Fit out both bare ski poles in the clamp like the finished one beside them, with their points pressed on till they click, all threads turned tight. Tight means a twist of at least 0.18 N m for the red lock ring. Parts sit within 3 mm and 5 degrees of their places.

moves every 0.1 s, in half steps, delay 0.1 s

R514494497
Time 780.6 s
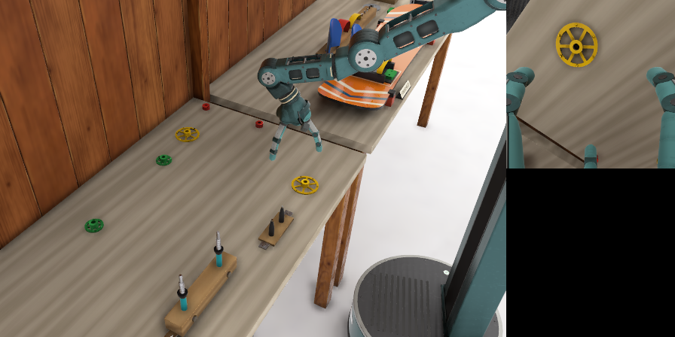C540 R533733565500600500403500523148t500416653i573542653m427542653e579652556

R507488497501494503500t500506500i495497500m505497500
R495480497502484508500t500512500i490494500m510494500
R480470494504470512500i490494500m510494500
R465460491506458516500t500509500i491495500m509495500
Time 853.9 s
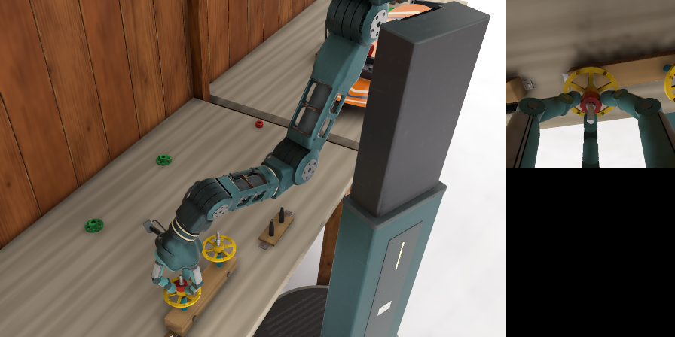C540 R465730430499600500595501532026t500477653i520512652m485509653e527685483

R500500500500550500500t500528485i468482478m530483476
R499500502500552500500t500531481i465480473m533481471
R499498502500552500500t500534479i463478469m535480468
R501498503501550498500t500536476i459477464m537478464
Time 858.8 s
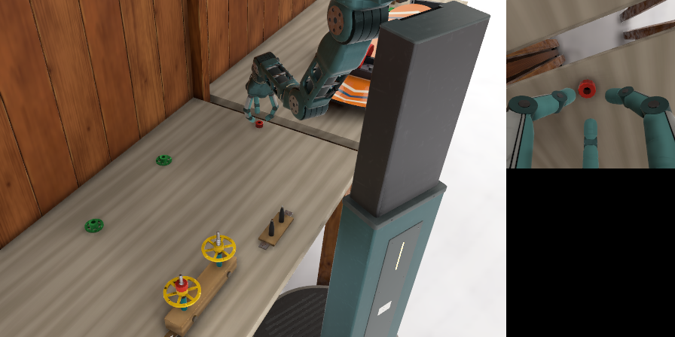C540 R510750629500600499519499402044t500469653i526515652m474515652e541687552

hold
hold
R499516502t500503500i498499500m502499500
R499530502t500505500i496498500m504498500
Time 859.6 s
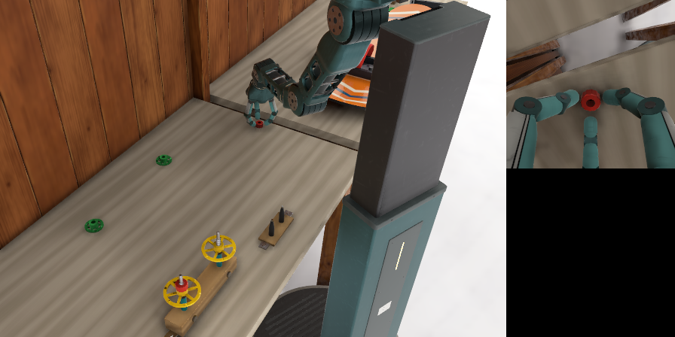C540 R510757630500600500519500402035t500475653i523513652m477513652e541686554

R500506500t500505500i496498500m504498500
Rt500505500i496498500m504498500
Rt500505500i496497500m504498500
Rt500501500i499499500m501500500
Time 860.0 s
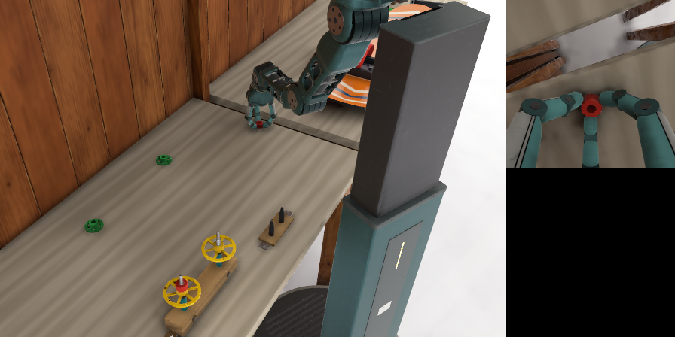C540 R510759630499600500519500402025t500480653i519511653m481511653e540686554

Rt500506497i492495496m508495496
Rt500512493i484491491m516491491
Rt500517491i479488487m521488487
Rm520489488
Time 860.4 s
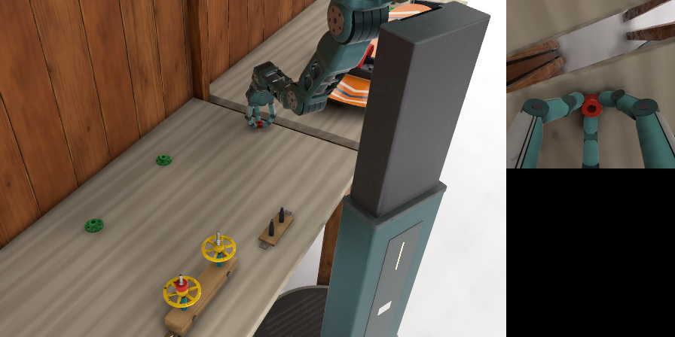C540 R510759630499600500519500402022t500482652i518510652m483510652e540686554

R500498500m519489489
R500490500500498500500t500510495i486492493m513492493
R498480496500496500500
R496472473500494500500
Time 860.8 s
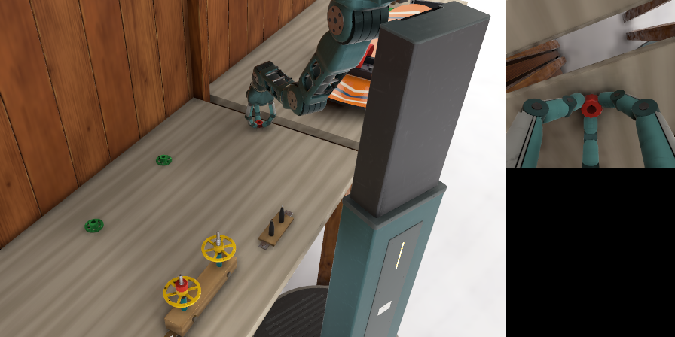C540 R510758630499600500520500402021t500482652i517510652m483510652e540686554

R490464446500490500500t500511495
R487460419500486500500t500512495m514492493
R483456402500484500500t500513494i483490491m516491491
R481454387498482499500t500515493i481489489m518490490
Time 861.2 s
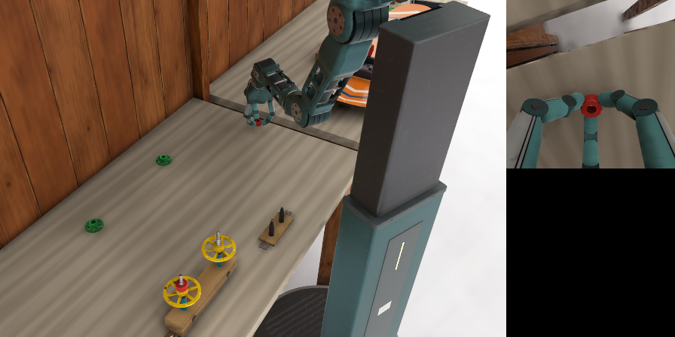C540 R509751621499600501526501404022t500482652i517510652m483510652e543691544

R480454379498480499500m519489489
R479456376498478499500
R478460375498476499500
R479462373497472501500
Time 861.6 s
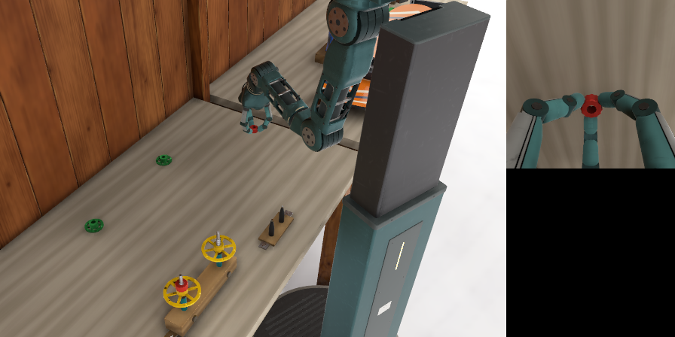C540 R505741596500600501540501408021t500482652i517510652m483510652e550696526

R478464370497470501500
R477466372497470501500
R478470370497468501500
R478472370498464499500
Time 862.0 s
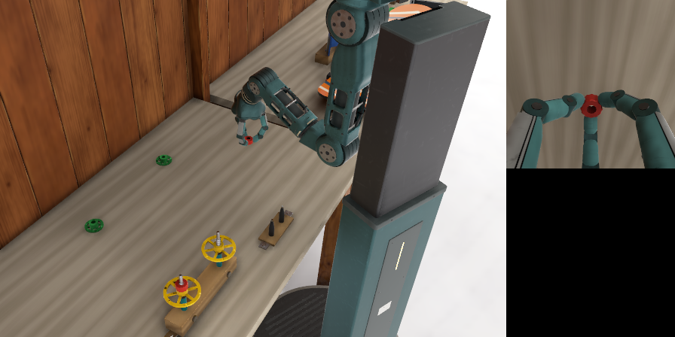C540 R500733569500600501558501419021t500482652i517510652m483510652e559697514

R476472369498462499500
R475474371497460501500
R476476369497458501500
R476476369496456499500
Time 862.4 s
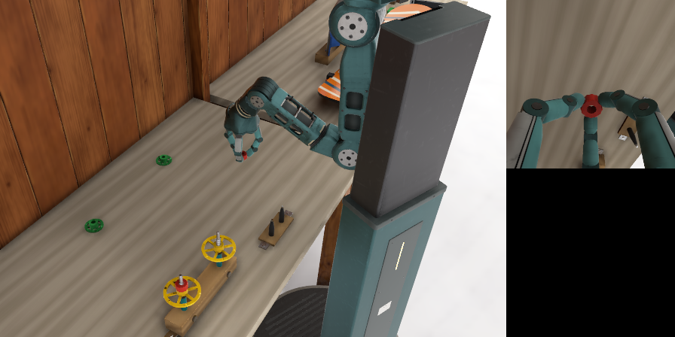C540 R496727541500600501578501437021t500482652i517510652m483510652e567697512

R476476369497456498500
R475476368498456499500
R476476366497454501500
R476476366497454501500
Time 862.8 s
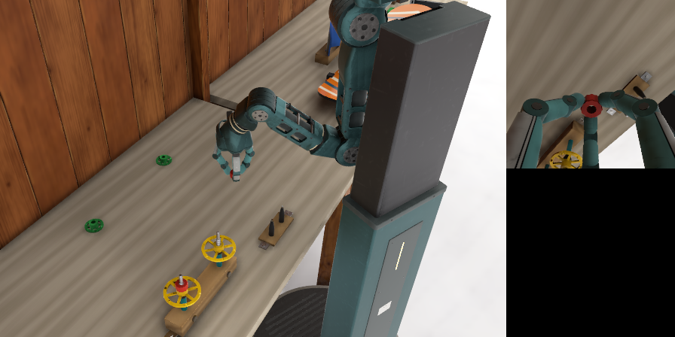C540 R491721514500600501594500465021t500482652i517510652m483510652e564697516

R476476366498454499500
R476476369498456499500
R477478372497460501500
R478480385496466499500
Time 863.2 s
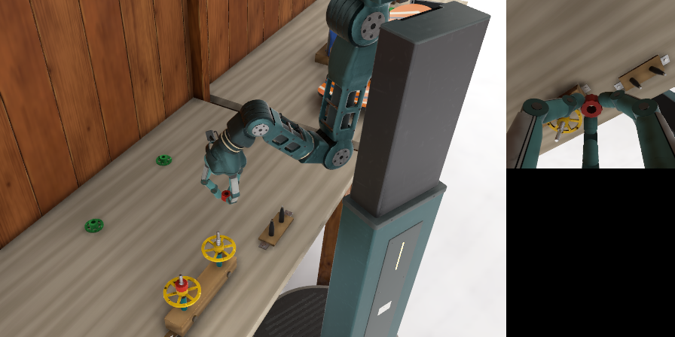C540 R487716486500600501600500498021t500482652i517510652m483510652e551697511

R482480401498470499500
R486486431498478499500
R491492456498486499500t500513494i483490491m516491492
R496496481t500510496i486492493m513493494
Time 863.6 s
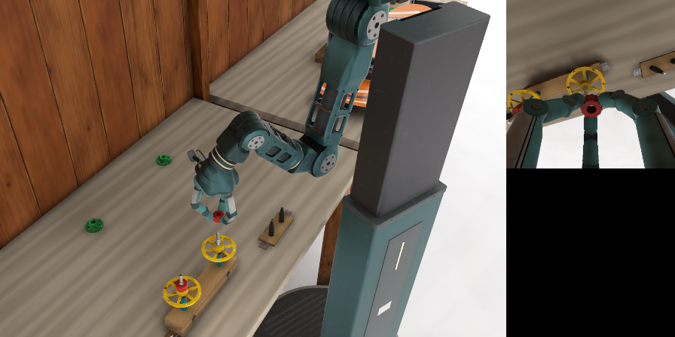C540 R483712466500600501598500519021t500482652i517510652m483510652e542695502

hold
R500500500499500502500
R500500500t500511495
hold
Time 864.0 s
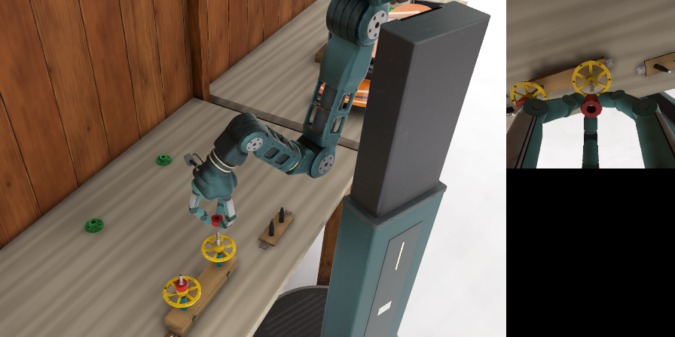C540 R483712463500600500598500522022t500482652i517510652m483510652e540694500

R500502500
R502514501
R502528501
R502538501
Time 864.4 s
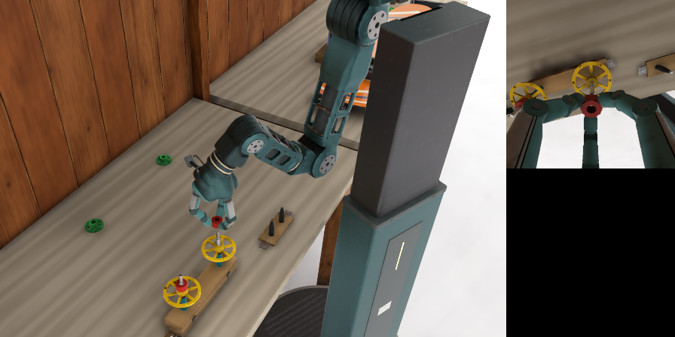C540 R483714463500600500598500522022t500482652i517510652m483510652e541695501

R500540500
R500540500
R500536500
R500532500
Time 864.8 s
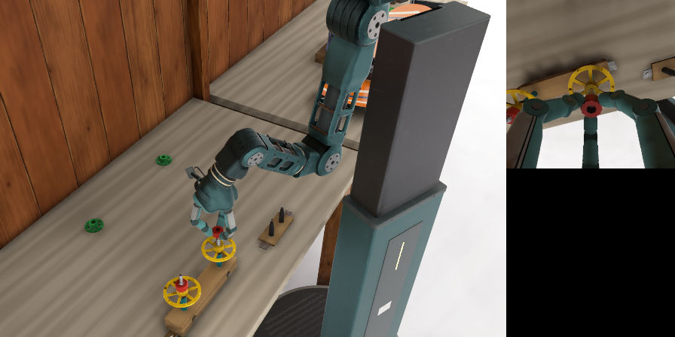C540 R483722463500600500598500522022t500482652i517510652m483510652e545696504

R500530500500504500500
R500518500500528500500
R500506500500554500500
R500502500499566502500t500511495i485491492m515491492
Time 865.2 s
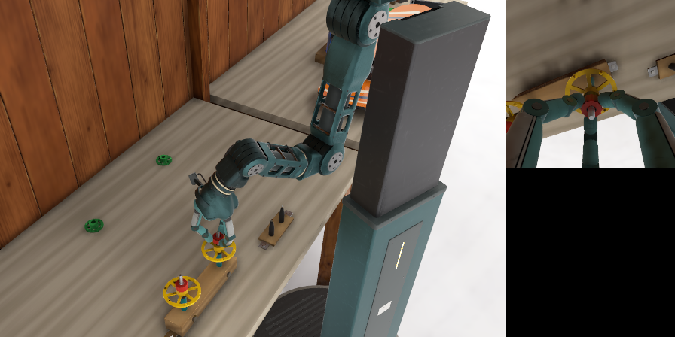C540 R483727463500600500600500508022t500482652i517510652m483510652e546696505

R500502500500564500500t500513494i483490491m516490491
R498500499500540500500t500515493i481489489m518489490
Rt500515492m519489489
R498500499500502500500i480488488
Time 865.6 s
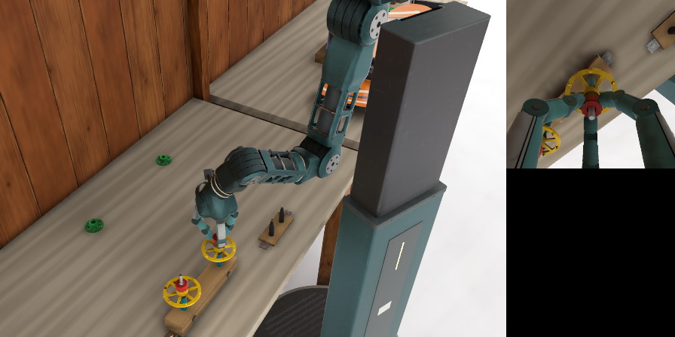C540 R483727464499600500596500472021t500482652i517510652m483510652e544695501

hold
Rt500514493i482489490m518490490
Rt500504499i490494496m509494496
Rt500482506i513507505m487508505
Rt500454506i541523505m459524505
Rt500440501i550529502m452527503
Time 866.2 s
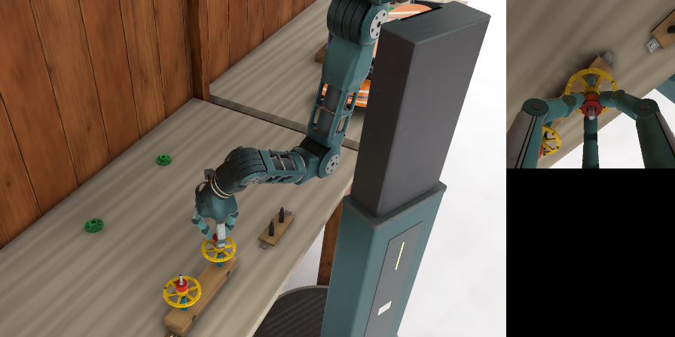C540 R483727463500600500596500472024t500480653i518511653m482510653e544695501

R500502500t500451496i539522499m457525497
Rt500474494i525514494m474515494
Rt500490496
Rt500496498
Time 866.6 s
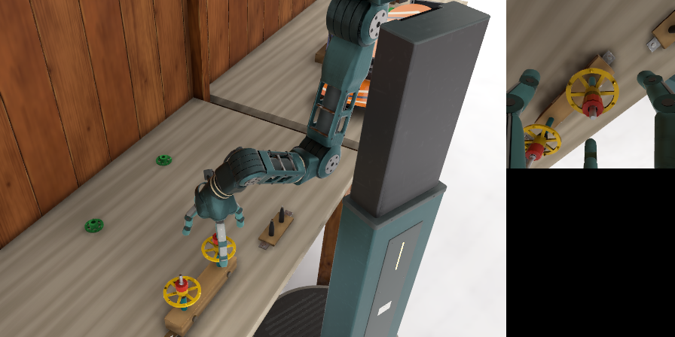C540 R483727463500600500596500472140t500419654i566538656m432539655e544695501

Rm498501499
Rt500499500
hold
R506500499
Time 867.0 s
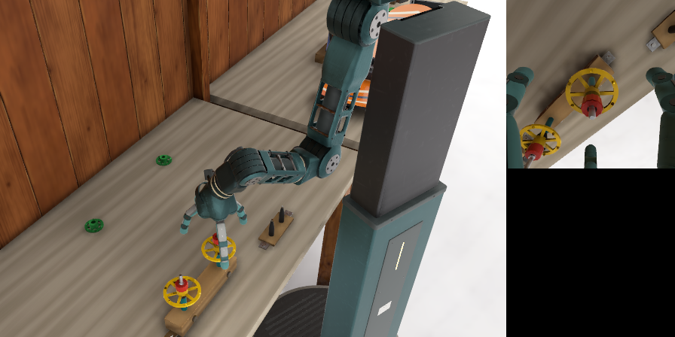C540 R483727463500600500596500472148t500415652i572542653m427542653e544695501

R523500494500498500500
R547500488
R564500487
R566500491
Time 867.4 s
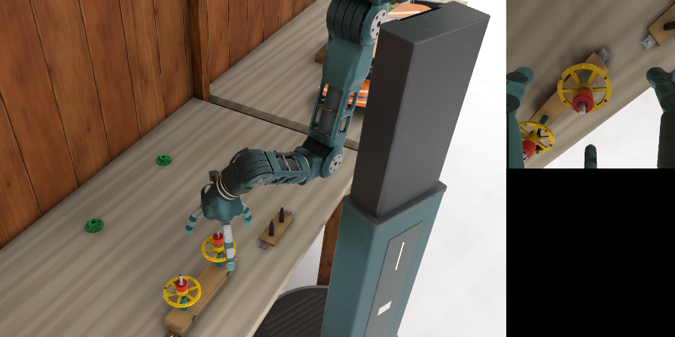C540 R488727462500600500596500473148t500415652i572542653m427542653e546696502

R559502498
R547502505
R539500507
R535500502
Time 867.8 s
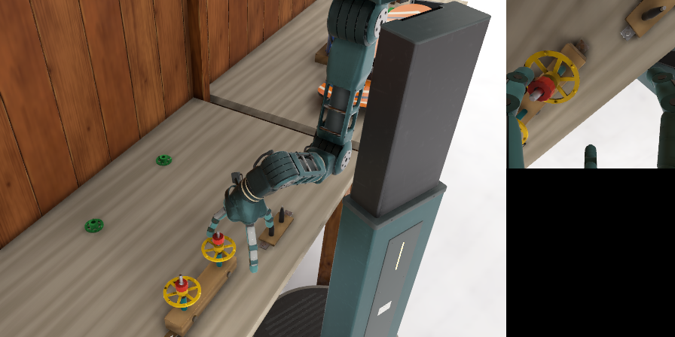C540 R500728461499600500596501473148t500414652i572542653m427542653e552697506

R530500491t500504502
R528500480t500506503
R518500469t500508503
R507500461t500509503
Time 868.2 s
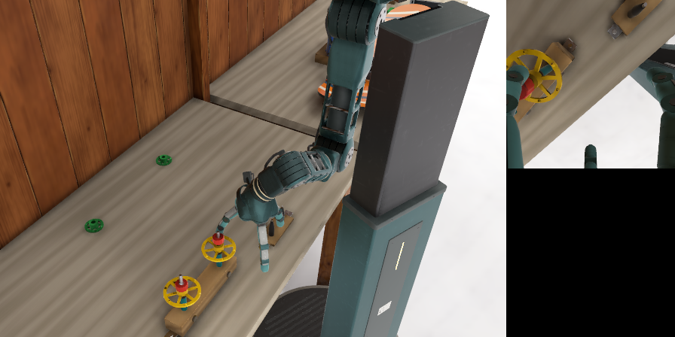C540 R506728462500600500596501471148t500411651i572542653m427542653e554697508

R492500458
R478502457
R469504475
R467502492t500496499
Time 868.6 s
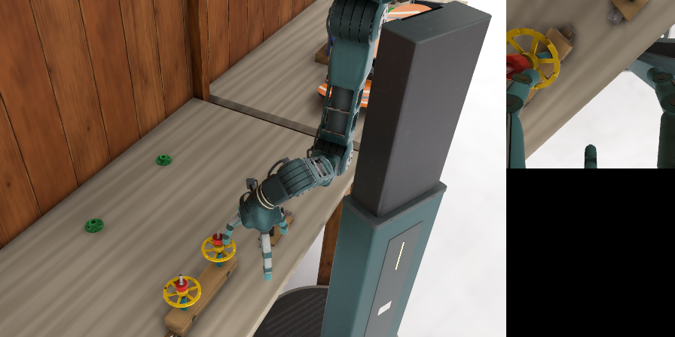C540 R507728455499600500596501471147t500422655i572542653m427542653e552696503

R472500510t500494498
R477498521t500493498
R483500529t500490497
R489500538t500489496
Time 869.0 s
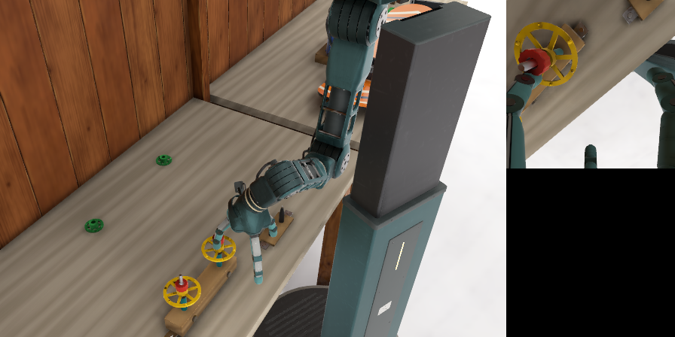C540 R501728454500600499597500475146t500424655i572542653m427542653e550696502

R503500543t500490496
R518500538t500496498
R528500523
R532500507t500502501
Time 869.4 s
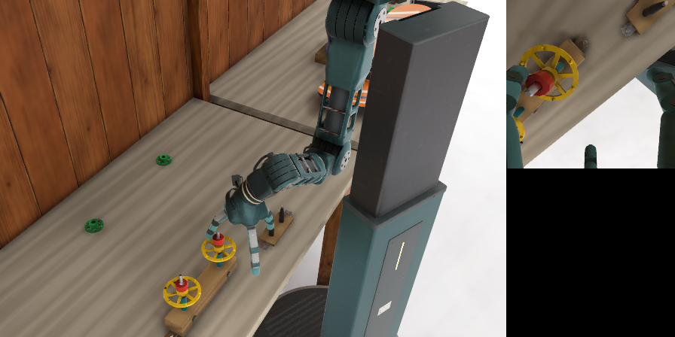C540 R501728461500600499597500474148t500410650i572542653m427542653e552697506

R528500490t500504501
R522502481t500506502
R517502471t500509504
R509500461t500511505
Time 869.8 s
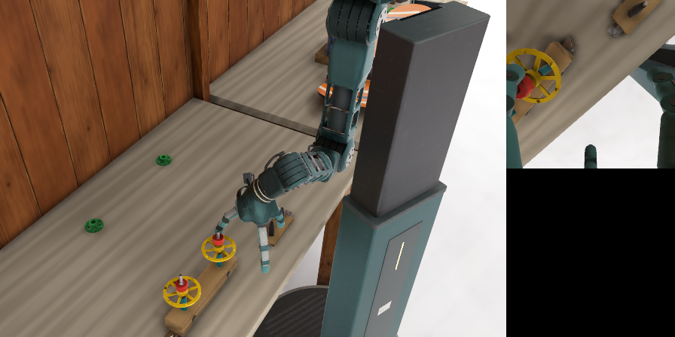C540 R506728462500600500596501471148t500407648i572542653m427542653e554697508

R495500456498492499500t500511505
R481500453t500511504
R468502455
R461504476t500499499
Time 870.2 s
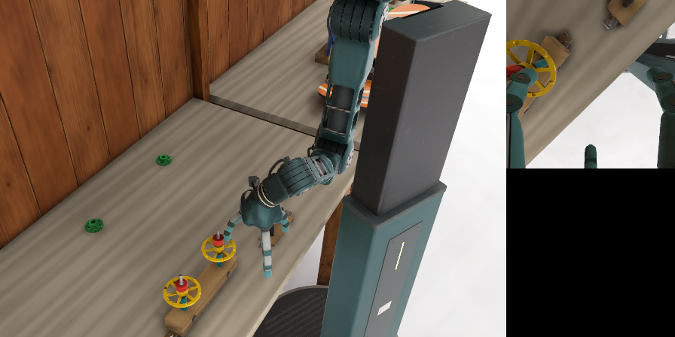C540 R507728457499600500595501469147t500422655i572542653m427542653e552696504

R463502505t500495498
R476498522t500495498
R489498531t500494499
R496500536t500492498
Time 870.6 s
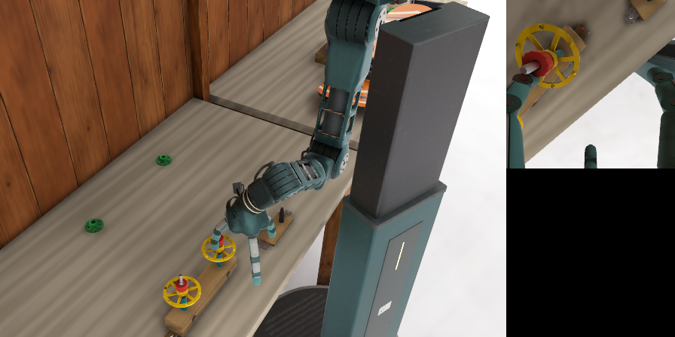C540 R500729454500600500597500474147t500423654i572542653m427542653e550696502

R507500540t500494498
R517500535t500499499
R528500523
R535500509t500504502
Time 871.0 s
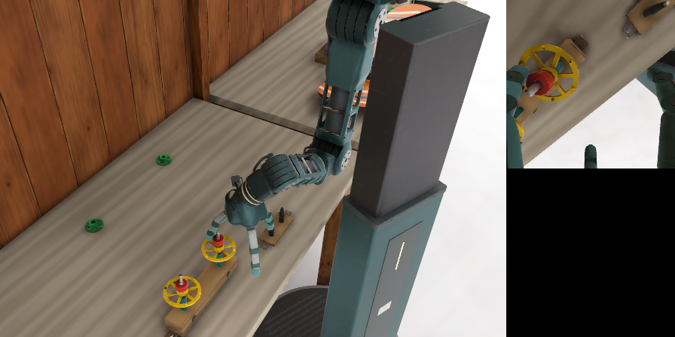C540 R500729461500600500597500475148t500411650i572542653m427542653e552697506

R532502492t500505502
R526502479t500508503
R518500469t500510504
R509500461t500511504
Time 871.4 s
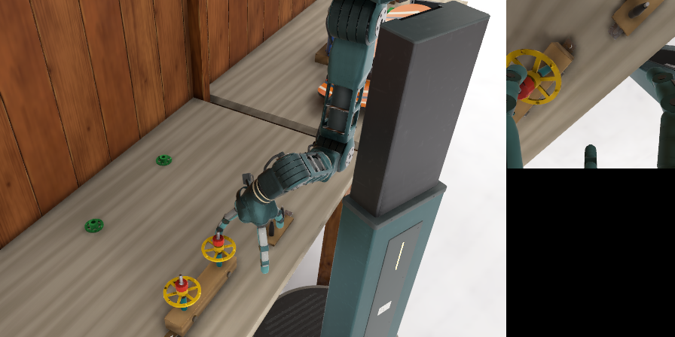C540 R506729462500600501596500472148t500409650i572542653m427542653e554697508

R494500455
R479502455t500504502
R471502476t500499500
R468500493t500496499
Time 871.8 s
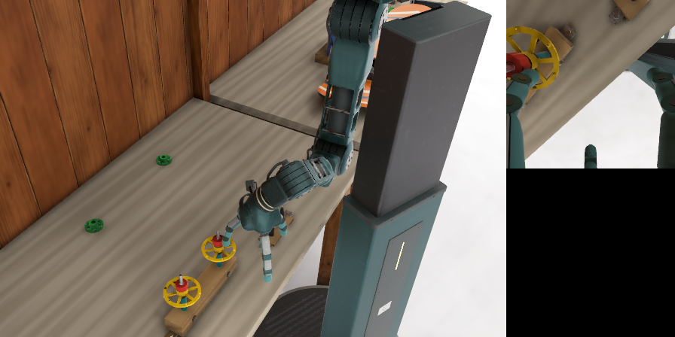C540 R507729455500600500596500472147t500422655i572542653m427542653e552696504

R472500510t500496499
R477498521t500495498
R486500529t500492498
R493502536t500491497
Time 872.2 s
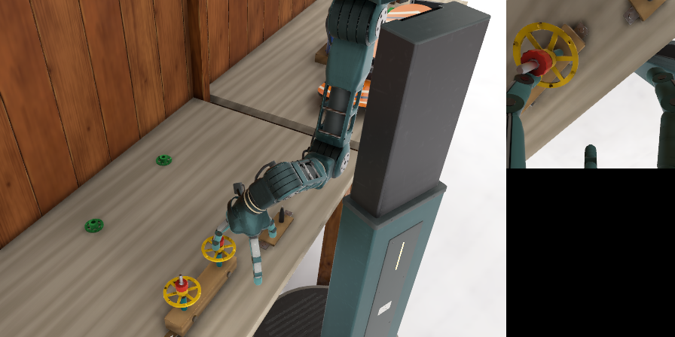C540 R501729454500600499597500475147t500422655i572542653m427542653e550696502

R505500539t500493497
R519500537
R529500524
R533500508t500503501
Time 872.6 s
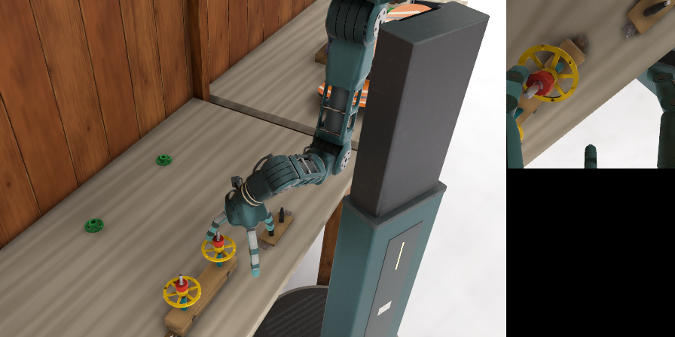C540 R500729461500600500597500474148t500411650i572542653m427542653e552697507

R530502491t500505502
R523502479
R517500468t500509503
R509500461t500510504
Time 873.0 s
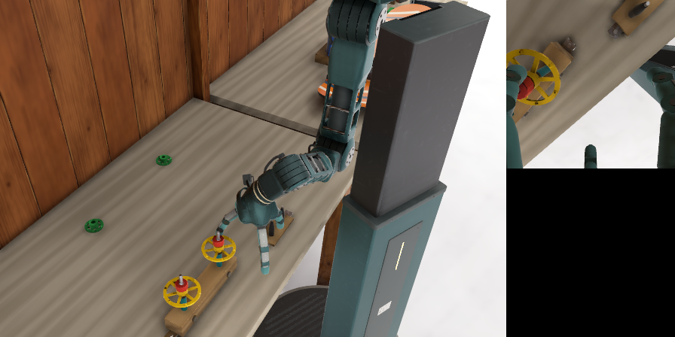C540 R506730462500600501596500472148t500409649i572542653m427542653e554697509

R494500455t500508503
R481500453t500506503
R468502469t500499500
R465502491t500497499
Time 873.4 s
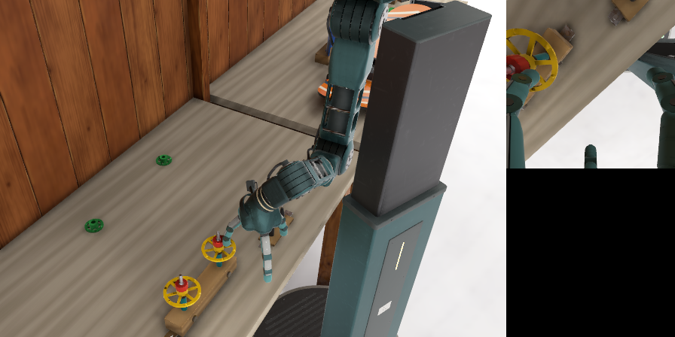C540 R507730455499600500596501472147t500422654i572542653m427542653e552696504

R471500512t500496499
R478498522t500495499
R486500529t500493498
R492502533t500492497
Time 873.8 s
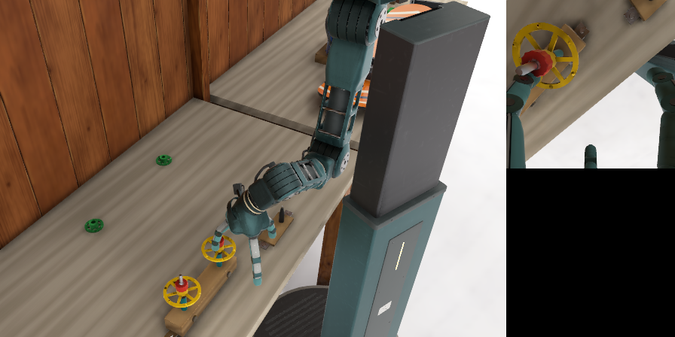C540 R500730454500600499597500475148t500422655i572542653m427542653e550696502

R500500529t500495497
hold
Rt500501500
hold
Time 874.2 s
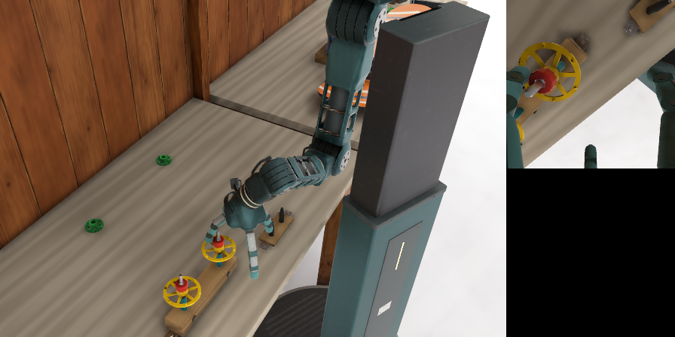C540 R499730459500600500597500474148t500412651i572542653m427542653e551697505

Rt500503501
hold
Rt500504502
R501500498t500505502
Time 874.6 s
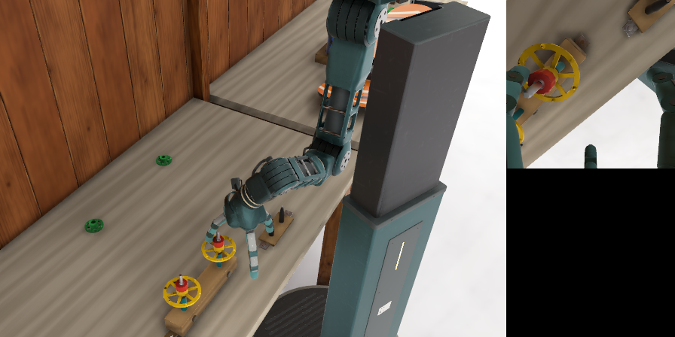C540 R499730459500600500596500473148t500412651i572542653m427542653e551697505

hold
Rt500505502
Rt500506503
hold
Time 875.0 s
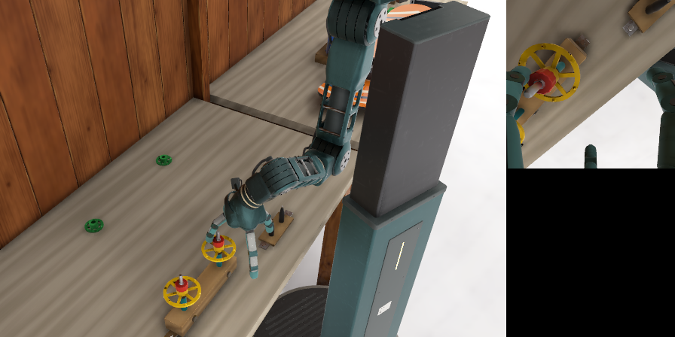C540 R499730459500600500596500473148t500413651i572542653m427542653e551696505

R507500504
R514504512t500507502
R521506516
R529504514t500509503
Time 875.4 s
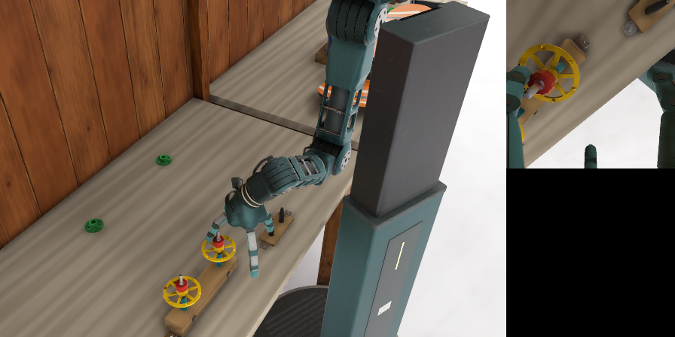C540 R500730460499600500596501474148t500412652i572542653m427542653e552697506

R534502506t500511504
R535502494
R529502481t500514505
R520500470
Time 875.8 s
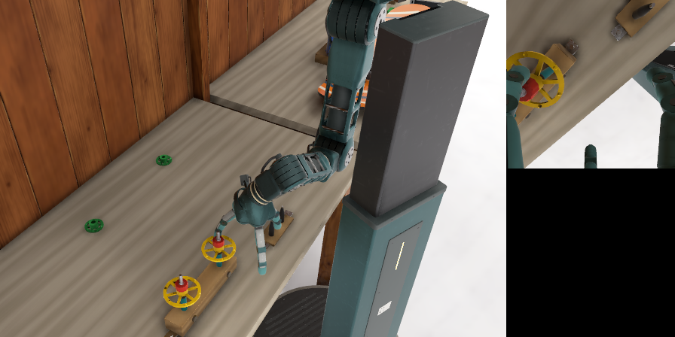C540 R505730462500600500596501472148t500413651i572542653m427542653e554697509

R514500483
R513500521t500498500
R495500544t500493498
R458498542t500493498
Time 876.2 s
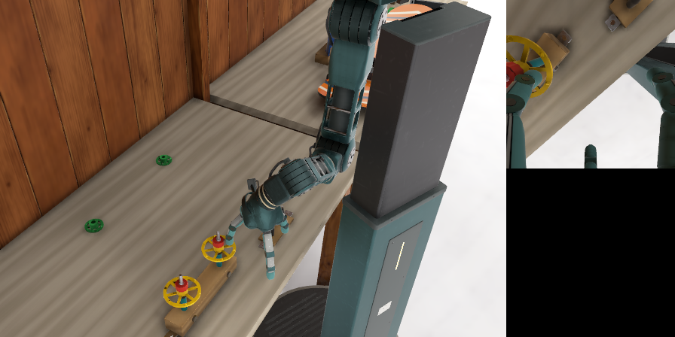C540 R509731460500600500596500473147t500424655i572542653m427542653e555697510

R428498522500492500500t500495498
R411500503500476500500
R411500489500464500500
R421498481501460503500
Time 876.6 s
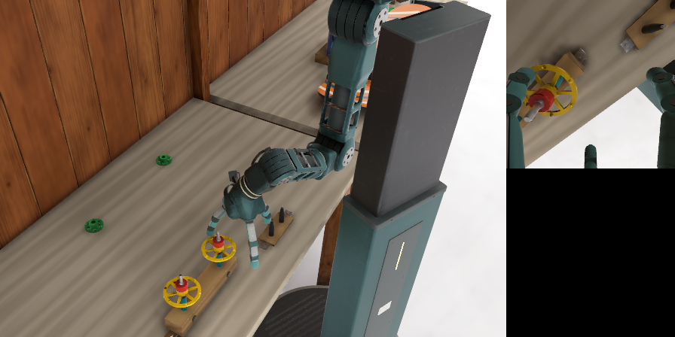C540 R496730466501600500598499481148t500417653i572542653m427542653e553697509

R443498484501460503500
R473498494499460502500
R490498501499458502500
R499500502499454502500
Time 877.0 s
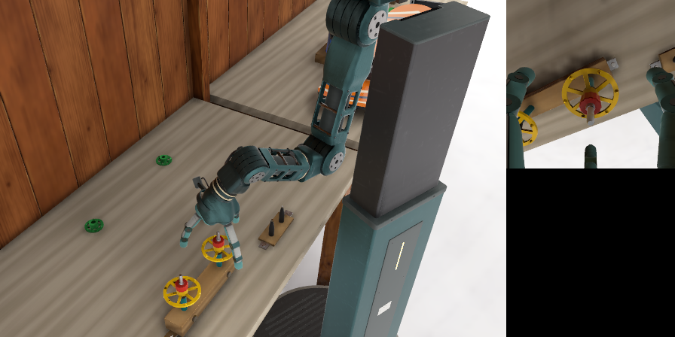C540 R484730463500600500599500510148t500416653i572542653m427542653e547696505

R500500500500462500500
R500500500500480500500
hold
R500500500
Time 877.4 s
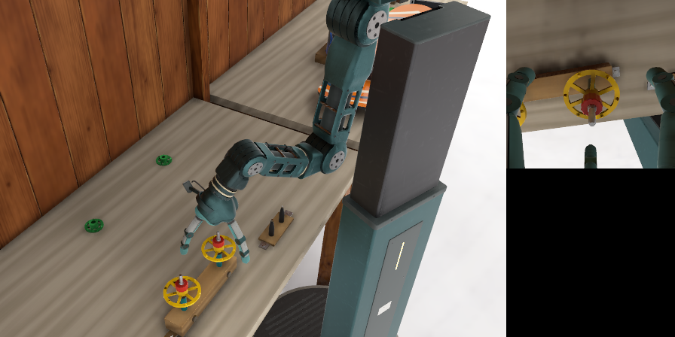C540 R483730463500600500593500536148t500416653i572542653m427542653e548697507

hold
hold
hold
R502500501
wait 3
Rt500504500i494496501m506497501
Rt500522505i478487505m521488505
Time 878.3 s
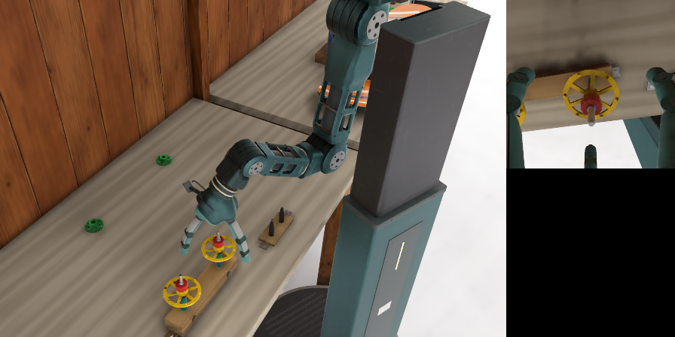C540 R484730463500600500594500535148t500416653i572542653m427542653e548697507

Rt500537507i475486506m525486506
Rt500537505i475486504m525486504
Rt500530501i475486500m525486501
Rt500518498i477486498m525486498
